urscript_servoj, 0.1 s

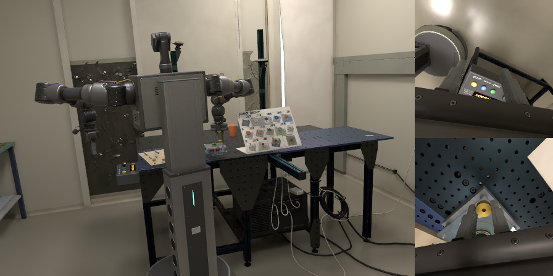R joints 77 66 -97 99 -72 -8 163, 438 -484 75, 0 0 -100, -66 -75 0, 24. L joints 100 57 -116 124 -72 -4 66, 406 363 148, -1 -1 -100, 100 0 -1, 60. Torso joints 795. Base. Camera -1588 568 574, 89 -42 -20, -44 -90 -7
servoj([1.3489, 1.1500, -1.7014, 1.7300, -1.2595, -0.1393, 2.8504]) # right
rq_move(198) # right
servoj([1.7397, 0.9884, -2.0163, 2.1661, -1.2584, -0.0758, 1.1437]) # left
rq_move(117) # left
set_torso([0.795])
set_base([0.000, 0.000, 0.0000])

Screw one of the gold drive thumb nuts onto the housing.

rq_move(164) # right
set_base([0.000, 0.000, -0.0004])
